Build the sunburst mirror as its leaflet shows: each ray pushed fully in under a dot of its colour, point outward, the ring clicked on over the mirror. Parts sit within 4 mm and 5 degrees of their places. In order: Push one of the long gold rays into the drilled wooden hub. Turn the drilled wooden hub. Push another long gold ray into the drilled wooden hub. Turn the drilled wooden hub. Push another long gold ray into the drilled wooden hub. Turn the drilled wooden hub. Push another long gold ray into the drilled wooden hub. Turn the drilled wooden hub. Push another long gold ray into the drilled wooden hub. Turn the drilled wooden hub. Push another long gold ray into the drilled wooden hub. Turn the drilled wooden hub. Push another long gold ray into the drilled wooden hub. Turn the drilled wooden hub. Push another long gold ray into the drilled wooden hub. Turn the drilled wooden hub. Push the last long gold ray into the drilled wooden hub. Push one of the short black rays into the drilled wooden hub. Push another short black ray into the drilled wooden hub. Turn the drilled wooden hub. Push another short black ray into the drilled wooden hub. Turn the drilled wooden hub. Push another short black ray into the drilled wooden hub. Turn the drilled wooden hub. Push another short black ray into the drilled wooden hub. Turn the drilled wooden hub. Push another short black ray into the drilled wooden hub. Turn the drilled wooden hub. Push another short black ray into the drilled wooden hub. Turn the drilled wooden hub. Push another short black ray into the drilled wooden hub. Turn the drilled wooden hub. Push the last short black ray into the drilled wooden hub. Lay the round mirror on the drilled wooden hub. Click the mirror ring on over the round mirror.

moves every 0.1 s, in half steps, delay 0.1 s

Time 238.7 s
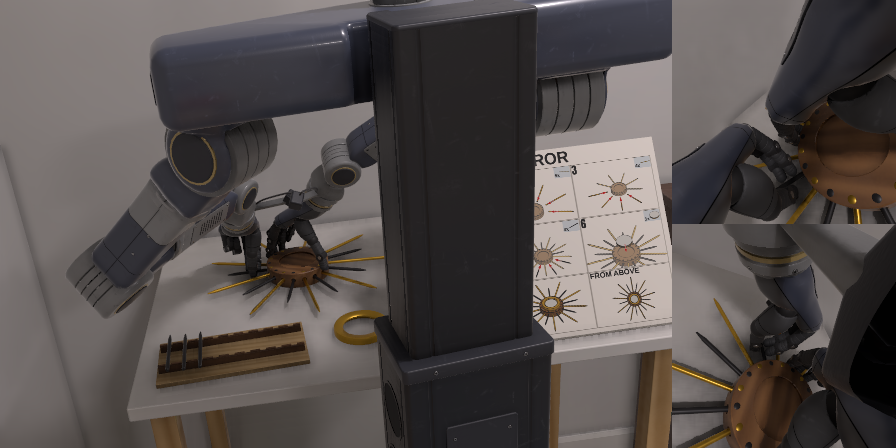C524 R466664581500600500418500557096t515483620i521612621m504611623r488605622l472601604e554570558 L444666579497600499512500401010t515466624i524441626m507441625r490458556l478458551e411617483

L503494499r500502506l500502503
L503486499r500500503l501502505
L490476492502506501500r500500502l500500503
L471466486500512500500i500501500r500500502
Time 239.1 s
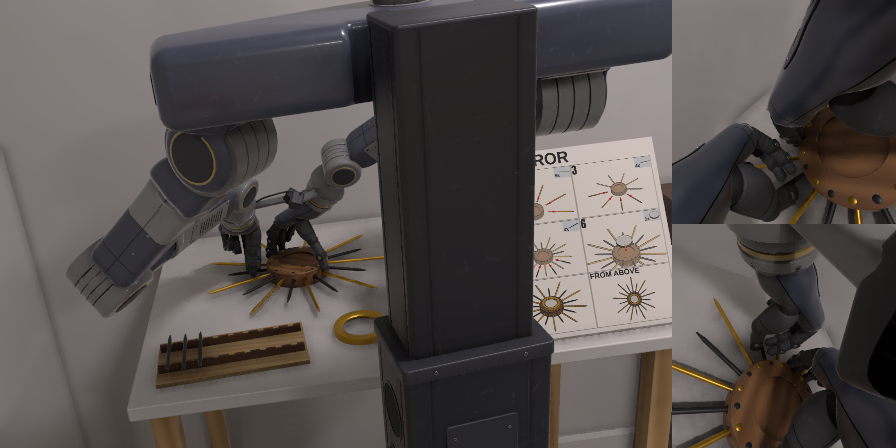C524 R466664581500600500418500557096t515483620i521612621m504611623r488605622l472601604e554570558 L444664579497600500512500401011t515466624i523440626m507440625r490460562l478460556e410616483

L461464476500522500500r500501503l500500502
Rt497511502i500488504m499493501 L465468464500532500500r500500502l501501502e459468459
R501500498t499505501i500494502m500497500r500498501 L472474455500536500500r500500502e460466453
Rt500499500i500501500m500501500r500501500 L478480449498536499500
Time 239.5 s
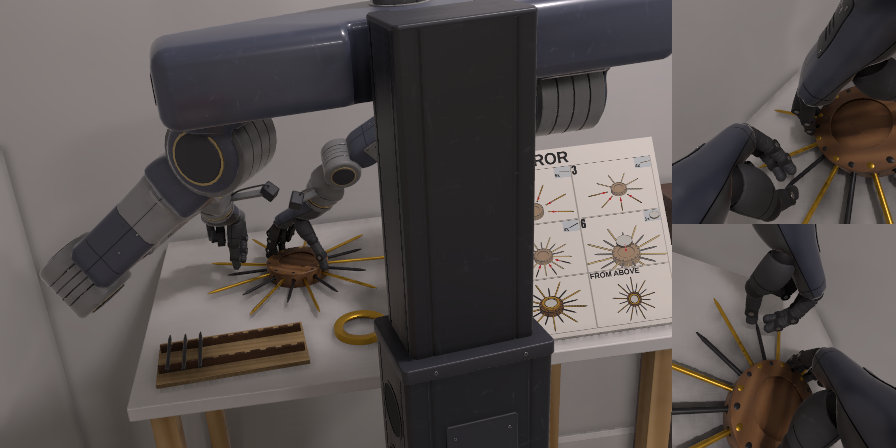C524 R466664581500600500418500557096t515483620i521612621m504611623r488605622l472601604e554570558 L436657573497600501493500400010t515466624i523441626m507440625r490460565l479461559e401610474

R502494497500504500500t500498499i500502499m500502499r500502499l500502499 L486488444498538499500r500500501
R502488497500508500500t500497498i500503498m500503498r500503498l500503498 L491492442499538497500
R502488497500522500500t498497498i500505497m500504498r500504498l500505497 L496496441499538497500
R503494495500538500500t500494496i500509493m500508494r500509495l500512491 L496498441500538500500
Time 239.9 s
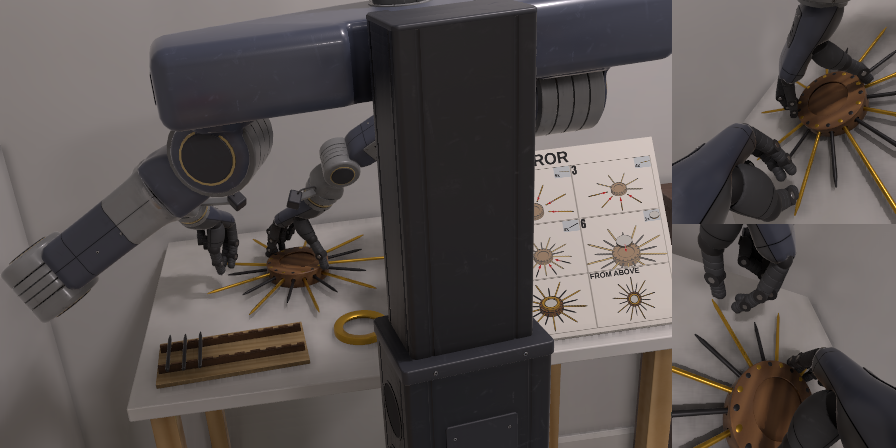C524 R466662581500600500421500561096t515480619i521612622m504614622r488608621l472603603e554570558 L433655561498600501465500406010t515466624i523441626m507440625r490460566l479461559e397606461

R502498497500546500500t501494497i500512492r500509494e481512496 L497498439500538500500
R501498498500548500500t500495497m500504496r500509494 L499498440498538499500
R500498500502548501500t500498498i500501498r500506496l499506495 L498498442498538499500
R501498498502548501500l500504497e465512492 L498498442497538501500e496484470
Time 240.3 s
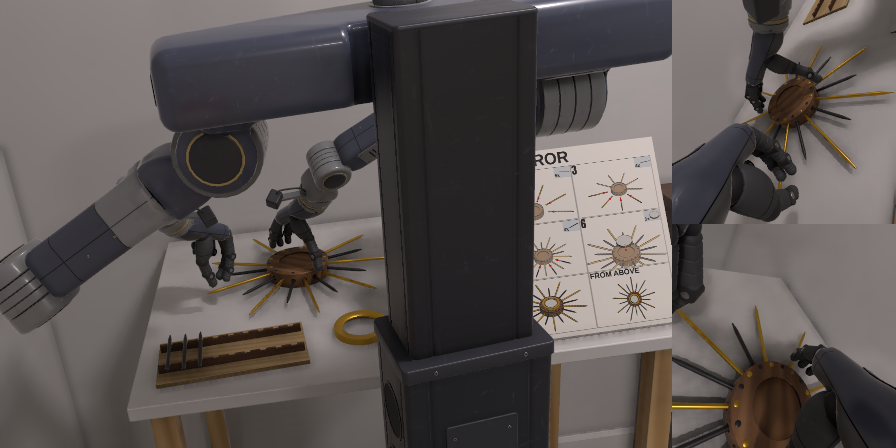C524 R466662580499600500450500587096t515474615i521623614m504621616r487619614l472613596e549573557 L432654546499600501437501422010t515466624i523441626m507440625r490460566l479461559e396603452

R503504499501542498500i500497501l499504496 L496498441497536501500e496484470
R503508499501530498500l500502498 L496498441498536499500e499488472
R504510497500516500500 L499498440498538499500e500492475
R503506499500508500500m500499501r500499501 L499498440500538500500e501490478
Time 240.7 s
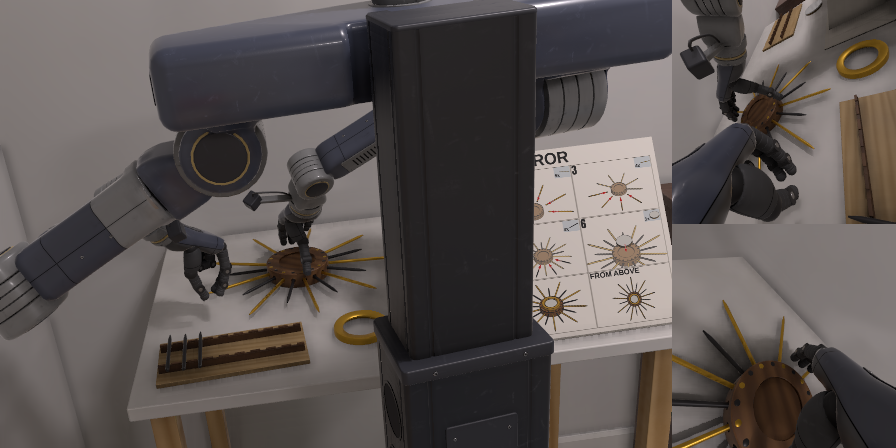C524 R466663580500600500471500596096t515474615i521620615m504621616r487621613l472617592e544575556 L431654535500600501420500440010t515466624i523441626m507440625r490460566l479461559e396600445

Rt500507504i500491506m500490506r500491506l500492507 L498500442500538500500
R501500498500502500500t500512507i500488508m500488508r500488508l500490508 L498498442497538501500
Rt500511507i500488508m500487508r500487507l500489508 L496500441497538501500
R502498497500502500500i500490505m500492503r500487504l501491506 L497502439498536499500
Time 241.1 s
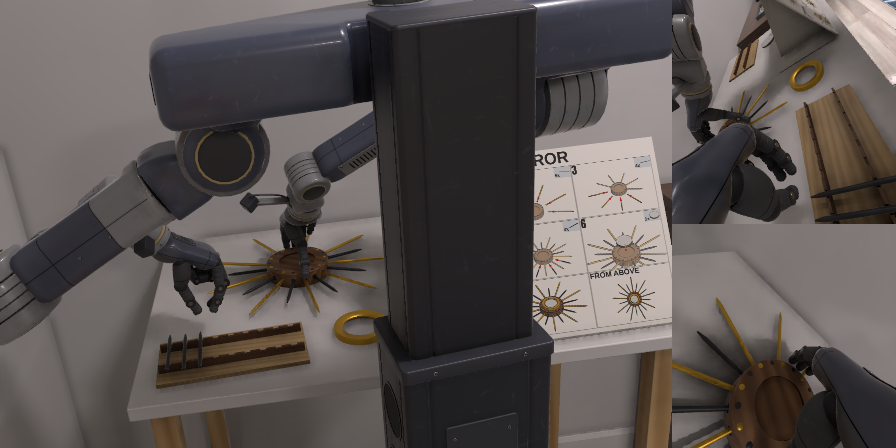C524 R466664581500600500474500597096t515481620i521613621m504612623r488610620l472608600e543575556 L430654520499600501405500469010t515466624i523441626m507440625r490460566l479461559e396598439

Rt500501500i500497501m500499499r500496501l500496503 L499504444498528499500
Rt501503499i500495501m500499498 L499508452499518502500
R504502497t500512502i500493501m500498499r500503500 L500508468499508502500e503492483
R503500499t500512503i500492502r500500501 L502502485
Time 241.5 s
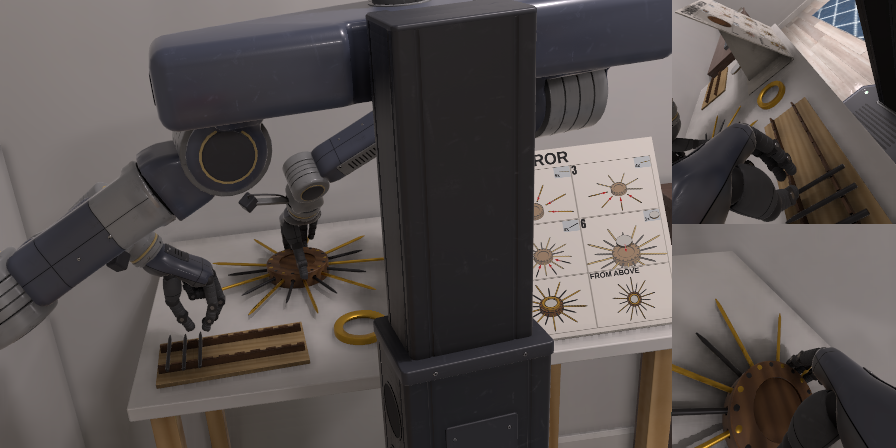C524 R466664580500600500475500597096t515481619i521611621m504611622r487606621l472604603e543576556 L430656511499600501401500483010t515466624i523441626m507440625r490460566l479461559e398597434

Rt499512504i500489505m500493503r500497501l500498501 L502500497498500499500
Rt499511503i500487505m500491503r500498501
hold
Rm500492502 L502510501
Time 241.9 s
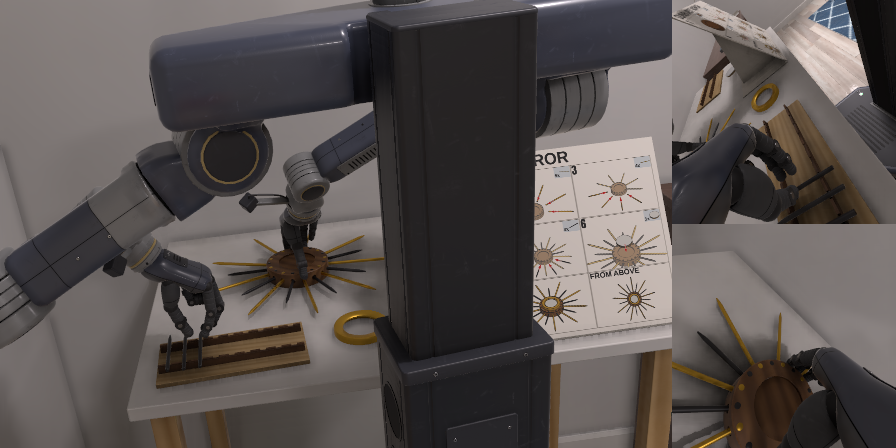C524 R466664580500600500475500597096t516483620i521612622m504611623r487606622l472602604e543575556 L430656510500600500401500483010t515466624i523441626m507440625r490460566l479461559e398597434

L502526501500502500500
L502534501
L502528501
L503520499
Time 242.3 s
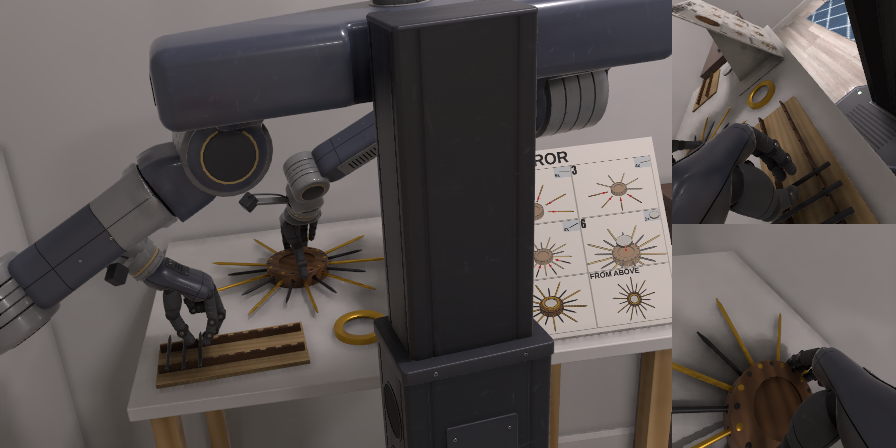C524 R466664580500600500475500597096t516483620i521611622m504611624r487606622l472602604e543575556 L430662510500600500401500484010t515466624i523441626m507440625r490460566l479461559e399600435

Rt498511502r501498500 L501514498
hold
hold
L503500499t500495500i500506500m500505500
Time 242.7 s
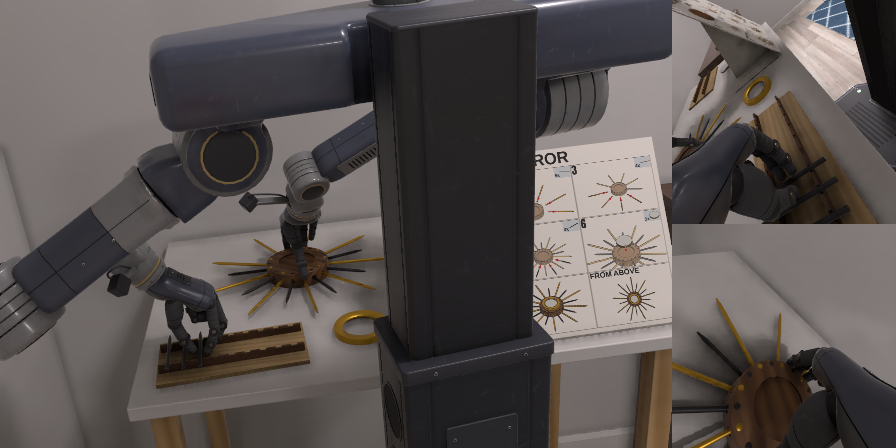C524 R466664580500600500475500597096t516483620i521611622m504611624r488606622l472602604e543575556 L430664510500600500401500484010t515466624i523441626m507440625r490460566l479461559e399600435

hold
Lt500495500i500507499m500505500
Lt500500499i500503499
Lt501494498i499504499m499502499
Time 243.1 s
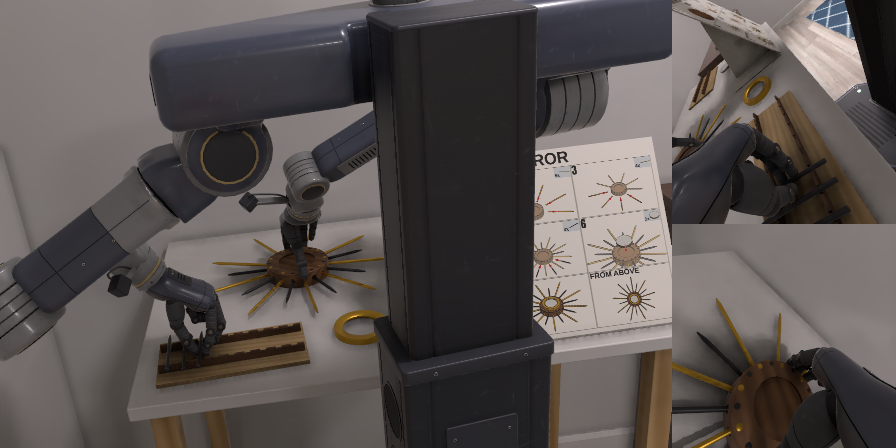C524 R466664580500600500475500597096t516483620i521611622m504611624r488606622l472602604e543575556 L430664510500600500401500484003t515463625i524446626m507445626r490460566l479461559e399601435

Lt501489496i499505498m499504498r500500498l500500498
Lt502485495i498507497m499505497r500500497l500500497
hold
Rt497511502m501493501r500498501 Lr500500497l501500497
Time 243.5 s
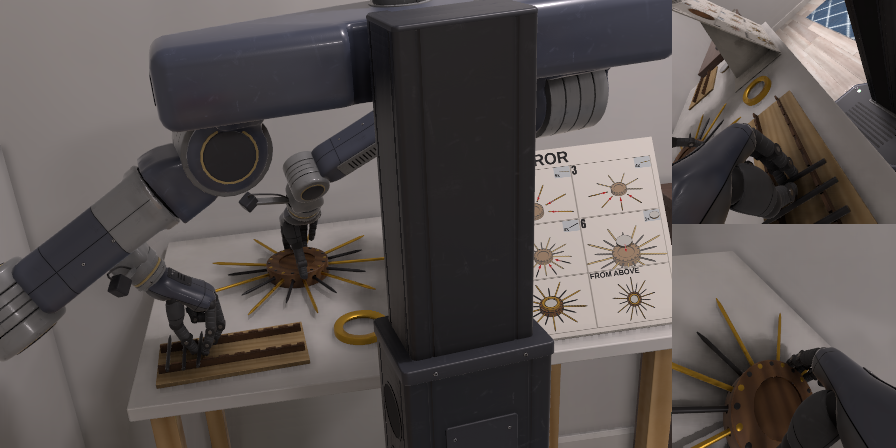C524 R466664580500600500475500597096t516483620i521611622m504611624r488606622l472602604e543575556 L430664510500600500401500484001t515462624i524447625m506445625r490460563l479461557e399601435

Lr500500497
Ll501499498
Lt501491497i499505498m500504498l500500499
Lt500497499i500501499m500501499r500500501l500500501
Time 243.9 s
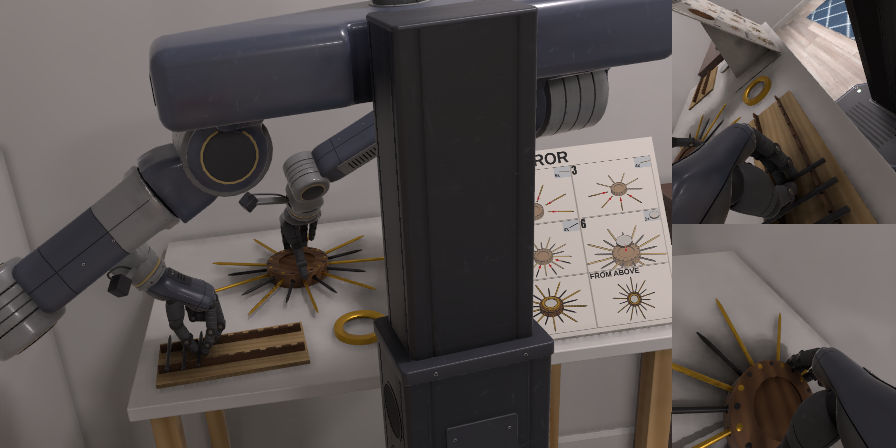C524 R466664580500600500475500597096t515483620i521611622m504611624r487606622l472602604e543575556 L430664510500600500401500484001t515462624i523447625m506445625r490460561l479460555e399600435

Lt500501500i500499500m500499500
Lt500502500i500498500m500498500
Lt500503500i500497500m500497500
hold
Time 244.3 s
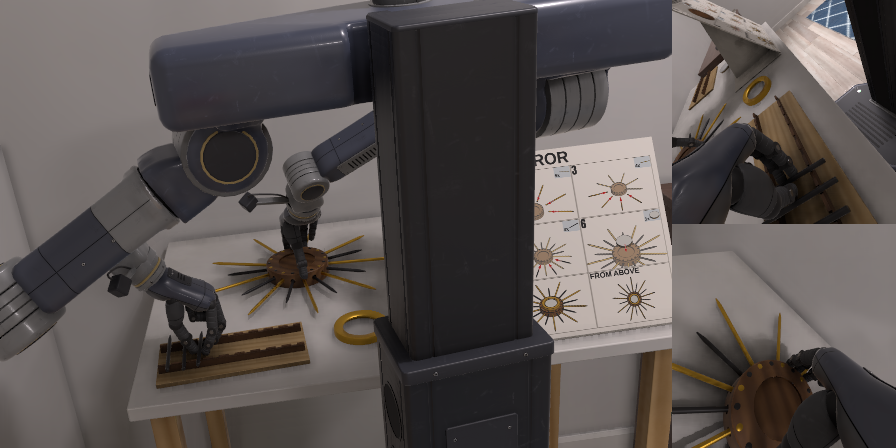C524 R466664580500600500475500597096t515483620i521611622m505611624r487606622l472602604e543575556 L430664510500600500401500484005t515464624i524445625m506443625r491460562l479461556e399600435

Li500497500r500500501
Li500497500m500499500r500500502l500500502
hold
Lm500499500r500500502
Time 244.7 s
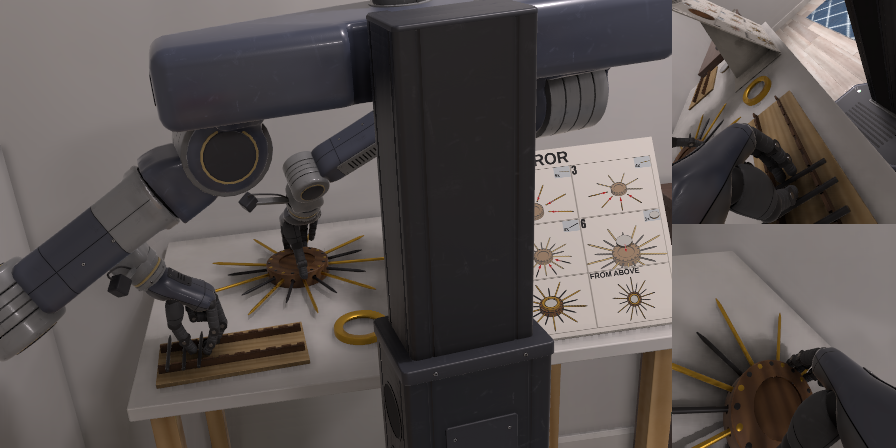C524 R466664580500600500475500597096t515483620i521611622m505611624r487606622l472602604e543575556 L430664510500600500401500484009t514466624i524441625m506441625r491460563l479461557e399600435

L502496501t501496500i500504500m500504500r499499503l500500502
hold
L501498498t500496500i500505500
Lt500500501i500505500m500505500
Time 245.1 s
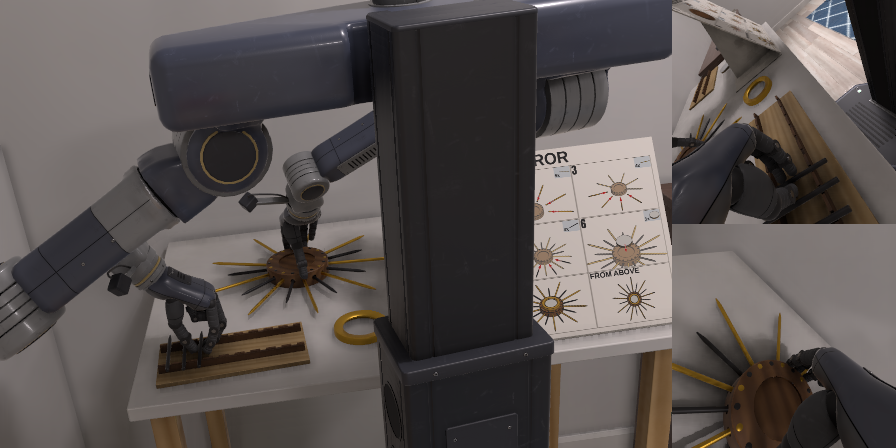C524 R466664580500600500475500597096t515483620i521611622m505611623r487606622l472602604e543575556 L430664511500600500401500484004t515463624i524444626m506444625r490460566l479461559e399600435

Lt500497499i500501499m500501499
Lt501492497i499503498m500502498r500500498l500500499
Lt502486495i499503498m500503498r500500497l501500497
Rt497510502i499488504m500493501r501497501 Li499505498m500505498
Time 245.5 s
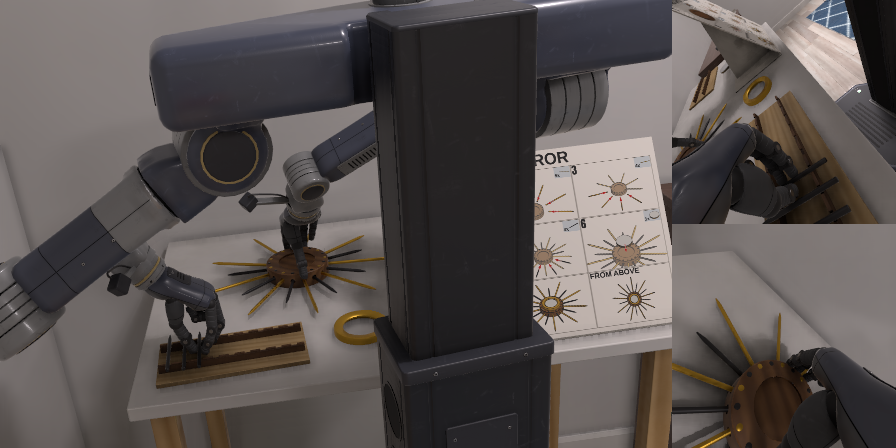C524 R466664580500600500475500597096t515483620i521611622m505611623r487606622l472602604e543575556 L430664510500600500401500484002t515462624i524445625m506445625r490460565l478461558e399600435

Lr500500497
Li498506498m499506497r500500497l501500498
Ll500500498
Lr500500497l500500498
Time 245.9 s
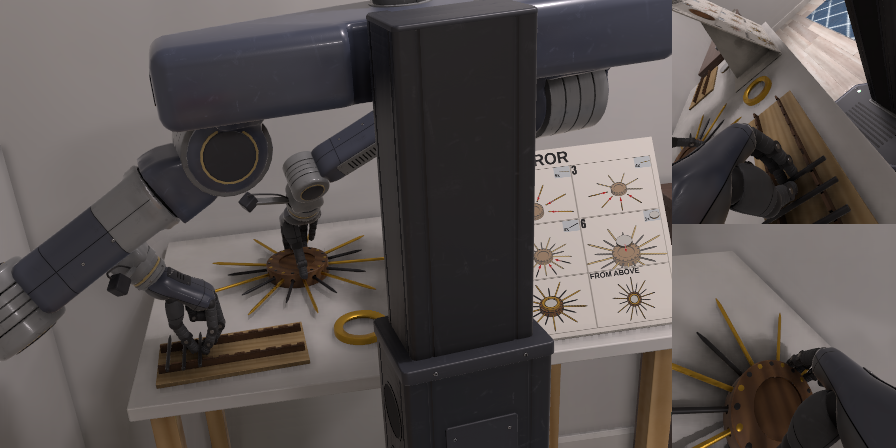C524 R466664580500600500475500597096t515483620i521611622m504611623r488606622l472602604e543575556 L430664510500600500401500484001t515461624i523445625m506445625r490460561l479461555e399600435

Lt501489496i499506498l500500498
R503502499500498500500 L503496499r500499497l500499498
R503502499500494500500 L503490499
R503502499500488500500 L501480503
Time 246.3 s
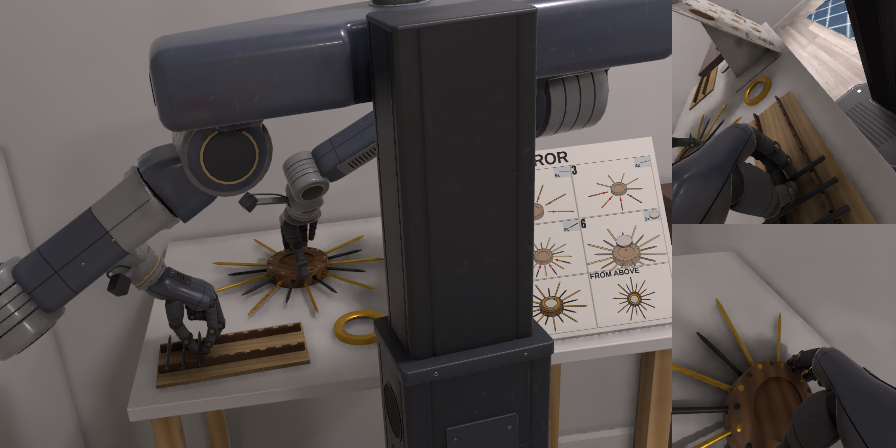C524 R466664580500600500473500596096t515483620i521611622m504611623r488606622l472602604e543575556 L430663510500600500401500484001t515461624i523445625m506445625r490459558l478460553e399600435

R503502499500482500500 L500466516499496502500r500499498l500499498
R503502499500476500500 L501458531501488503500e484482521
R503502499500472500500 L502466542500478504500
R503502499500470500500 L501480548499468506500
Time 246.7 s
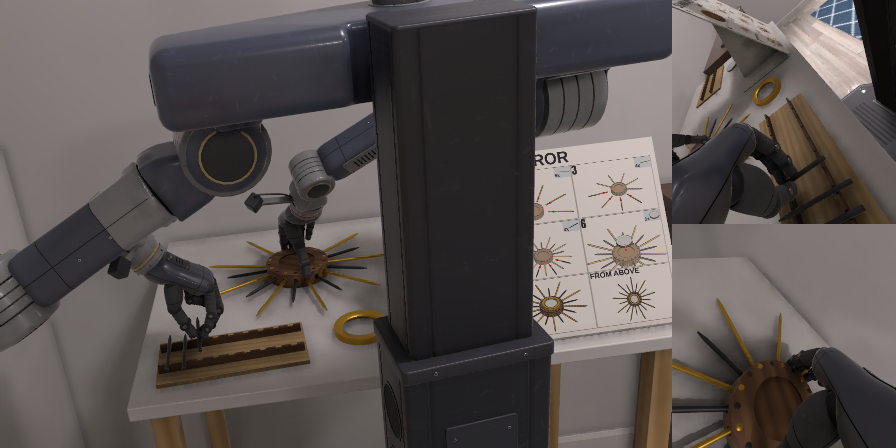C524 R466664580500600500461500592096t515483621i521612621m504611623r488606622l472602604e547575557 L429656515499600500402499478001t515461624i523445625m506445625r490458557l478459551e396597438

R504502497500470500500e520492505 L500490553499466506500r500498499l500499500
R504502497500468500500 L500494553499466506500
R503502499500466500500 L499498552499464506500
R503500499502468501500e514488503 L499500552499464506500
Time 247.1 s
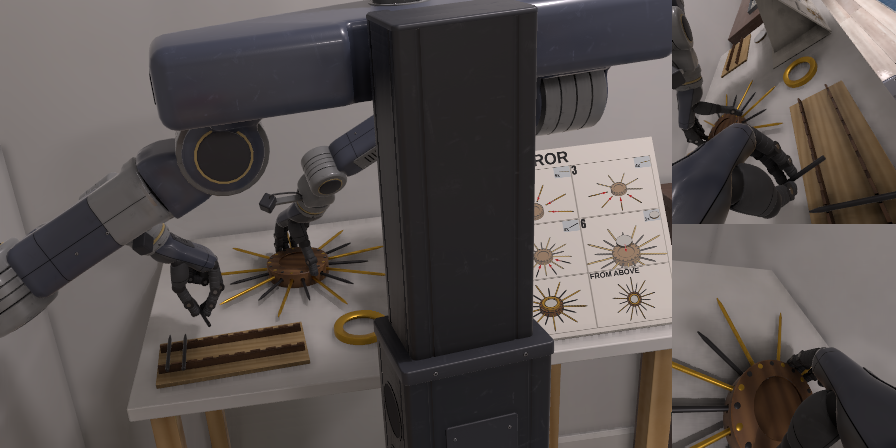C524 R466664580500600500441500581096t515483621i521612621m504611623r488606622l472602604e551573558 L429655527495600497411494454001t515461624i523445625m506445625r490457556l478458551e395598445

R503500499499470502500 L499500555497466505500
R503502499500470500500 L499500555497466505500e489496544
R503502499502474501500 L500502553497464505500e490494543
R503500499500478500500 L499502552497464505500
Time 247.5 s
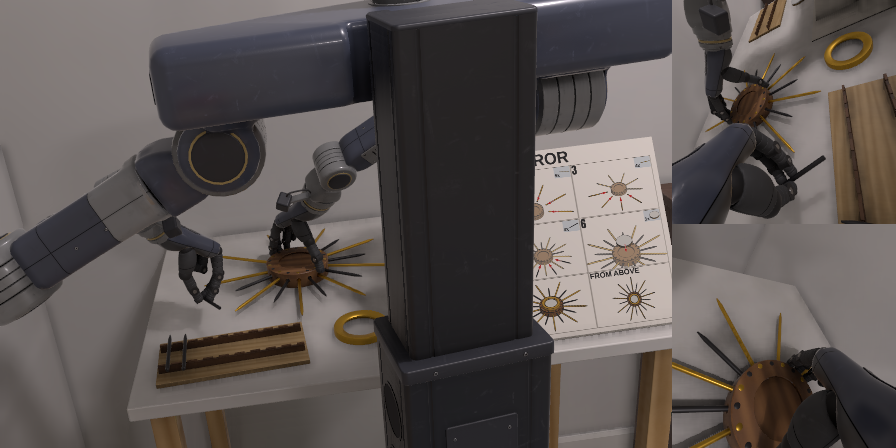C524 R466664581500600500425500566096t515483621i521612621m504611623r488606622l472602604e553570558 L428655539492599492427489432001t515461624i523445625m506445625r490457556l478458551e393597454

R504502500500482500500t496509501i501488504 L499500552495464504500
R503502499500486500500 L499500555495466504500
R504502497500492500500 L499500555495466504500
L499500552495464504500
